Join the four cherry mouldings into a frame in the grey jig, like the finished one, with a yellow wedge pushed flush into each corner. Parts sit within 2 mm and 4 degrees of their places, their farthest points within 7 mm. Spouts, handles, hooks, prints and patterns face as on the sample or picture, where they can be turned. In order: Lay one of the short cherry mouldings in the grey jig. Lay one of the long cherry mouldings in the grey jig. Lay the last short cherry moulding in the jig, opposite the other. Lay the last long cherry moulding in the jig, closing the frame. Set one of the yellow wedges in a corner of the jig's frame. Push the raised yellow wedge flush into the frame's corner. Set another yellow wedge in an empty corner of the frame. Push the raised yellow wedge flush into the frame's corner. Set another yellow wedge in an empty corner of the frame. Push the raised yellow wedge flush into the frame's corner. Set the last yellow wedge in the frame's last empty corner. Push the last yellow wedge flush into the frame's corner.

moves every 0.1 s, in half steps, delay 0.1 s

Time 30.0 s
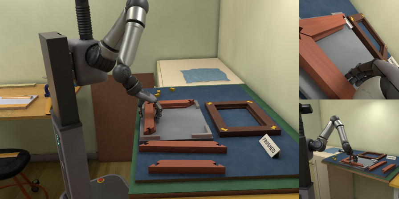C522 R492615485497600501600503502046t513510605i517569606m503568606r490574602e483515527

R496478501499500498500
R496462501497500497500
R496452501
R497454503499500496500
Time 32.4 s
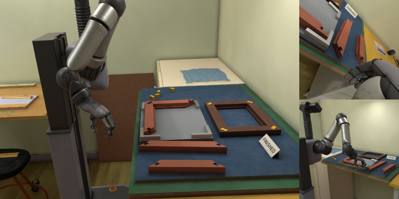C522 R453606435500600500591500458045t513511605i518568606m503568606r490569602e465512487

B500494480
hold
hold
hold
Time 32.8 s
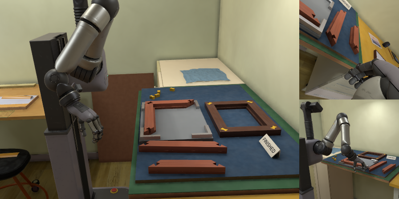C522 R447606431500600500588500453045t513511605i518568606m503568606r490569602e461512480

hold
hold
R506498500500502500500i500501500
R516498497500506500500
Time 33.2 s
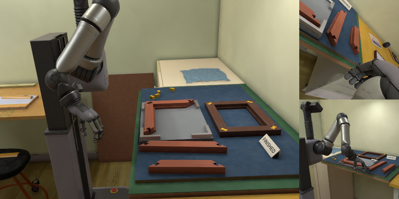C522 R447606431500600500588500453045t513511605i518568606m503568606r490569602e461512480

R539498490500518500500
R564498479500530500500
R593498470500542500500
R614498463500552500500
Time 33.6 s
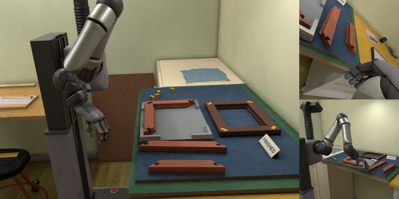C522 R454606429500600500582500443045t513511605i518569606m503568606r490569602e464512483

R627498460500558500500
R631498459499560498500
R632500458499560498500e561542556
R632500458499560498500e553544544
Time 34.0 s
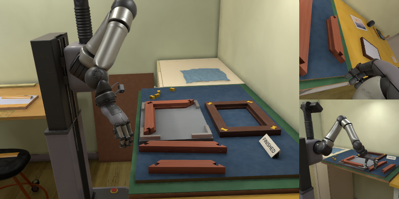C522 R475606422499600500560501420045t513511605i518569606m503568606r490569602e474516494

R630498458499560498500e557554536
R627496460499558498500e571582537
R625502459497558497500e587618534
R627514460499560498500e587648525
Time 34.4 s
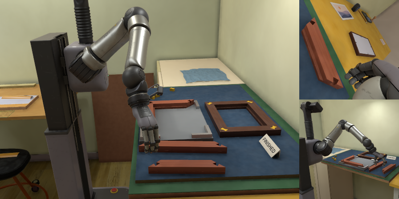C522 R496606414499600501530501405045t513511605i518569606m503568606r490569602e484526501

R616528464499556498500e570648506
R597540469499548498500e549634490
R566538478499534498500e527592482
R538528489499522498500e512554487
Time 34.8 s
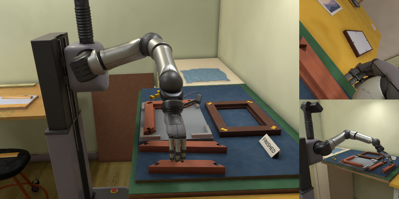C522 R515611408499600500500500400045t513511605i518569606m503568606r490569602e497549503

R516512497e505524490
Re503514497
hold
hold
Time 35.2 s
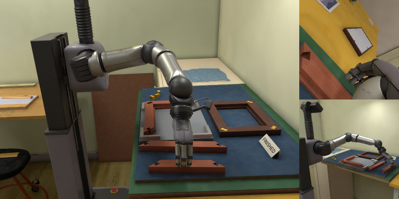C522 R519614407499600500493500400045t513511605i518569606m503568606r490569602e499557501

hold
R498498501
R498500501
R498504501
R498510501499498498500
R498518501500496500500
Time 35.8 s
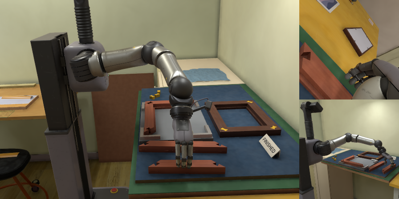C522 R519614407500600500494500400045t513511605i518569606m503568606r490569602e499557501

R497522503500496500500
R497522503500496500500
R497514503
R497508503
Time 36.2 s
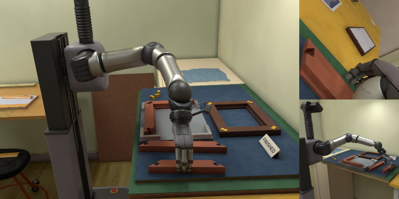C522 R519618407500600500496500400045t513511605i518569606m503568606r490569602e499558501

hold
hold
hold
Rt500505500i500497500m500496500
Rt501513500i500492500m500493500
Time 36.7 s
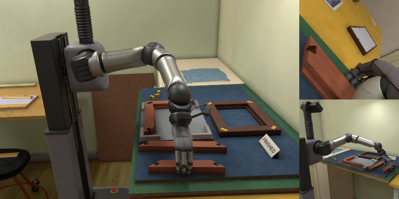C522 R519619407500600500496500400045t513511605i518569606m503568606r490569602e499558501

hold
Rt501510500
Rt501512498i500497499m500497499
Rt502516496i500495498m501495498
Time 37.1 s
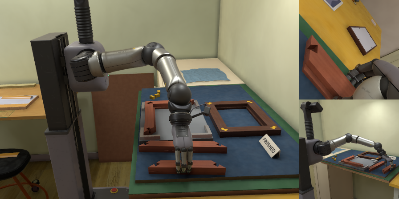C522 R519619407500600500496500400031t514519605i518563606m503563606r490569602e499558501

Rt502518496i500494498m501494498
Rt501518496i500491498m501492497
Ri499488498m500489497
Ri499487498m500487496
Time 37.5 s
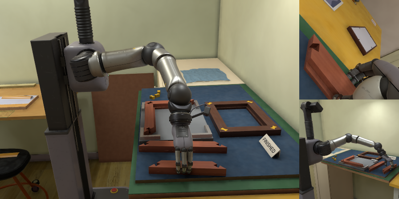C522 R519619407500600500496500400030t515522605i518564605m504564605r490569602e499558501

hold
hold
R500498503
hold
Re496482493
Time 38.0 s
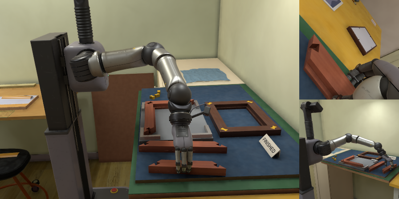C522 R519619407500600500496500400029t515520606i517562605m503562605r490569602e499558501

R498498501e490458485
Re484438475
Re478432469
Re476436465
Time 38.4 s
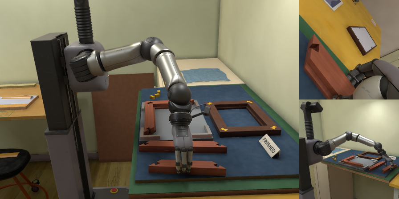C522 R519619407500600500496500400029t515520606i517562605m503561605r490569602e498553499

Re473442465
R500498503e473448465
Re473454465
Re473460465
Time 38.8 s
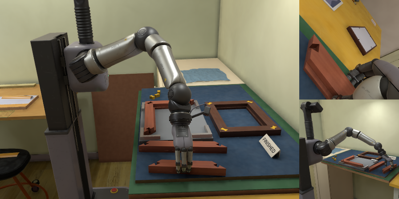C522 R519619407500600500496500400029t515520606i517562605m503561605r490569602e493543493

Re473464465
Re473468465
Re472470464
Re470474462
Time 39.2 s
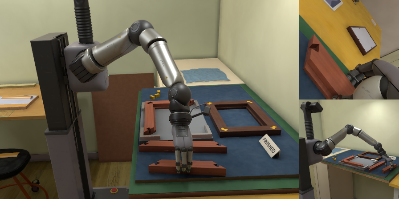C522 R519619407500600500496500400029t515520606i517562605m503561605r490569602e489536488

Re469476461
Re468478459
Re468480459
R500492503
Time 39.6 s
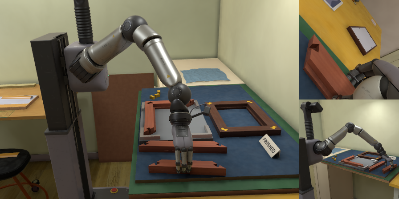C522 R519619407500600500496500400029t515520606i517562605m503561605r490569602e484532481

R500484503
R500464503
R498446507
R497434518500498500500
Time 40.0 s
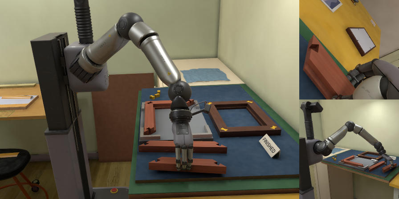C522 R519616407500600500496500400029t515520606i517562605m503561605r490569602e480529478

R493436538
R493450569500494500500
R489470598500494500500
R489484623500492500500e483458588
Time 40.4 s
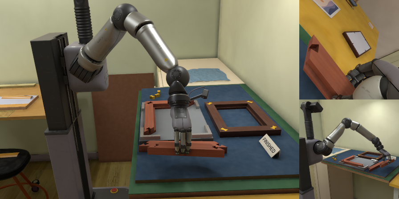C522 R518606414500600500498500400029t515520606i517562605m503561605r490569602e476522483

R488492634500490500500
R486496638500490500500
R485500636500490500500
R486506622500492500500
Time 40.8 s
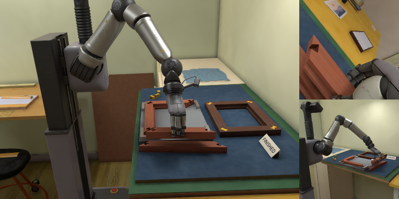C522 R517605436500600500504500400029t515520606i517562605m503561605r490569602e474515500

R489510604501492502500
R491514573
R495512546
R498508523
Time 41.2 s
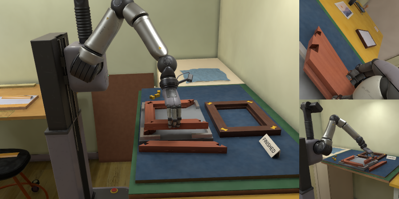C522 R515607452500600500508500400029t515520606i517562605m503561605r490569602e471514514

hold
hold
hold
R498500501
R497502503503498497500
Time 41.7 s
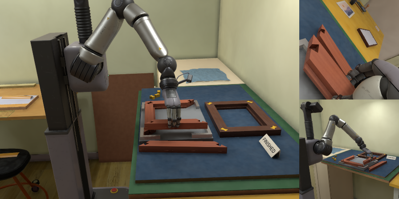C522 R515608454500600500508500400029t515520606i517562605m503561605r490569602e471514516

R496508501507498496500
R496510501507498496500
R498512501
R500512503
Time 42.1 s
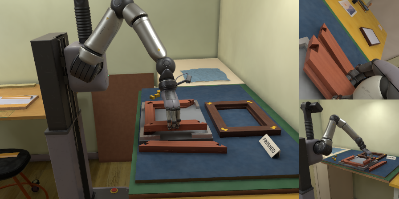C522 R515610454501600504509504400029t515520606i517562605m503561605r490569602e471514514

R500512506
R498512504
R498512504
R498514501
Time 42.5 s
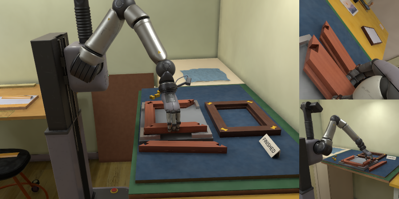C522 R515612454501600504509504400029t515520606i517562605m503561605r490569602e472515514

R500512503
R500512503
R498514501
R498510501
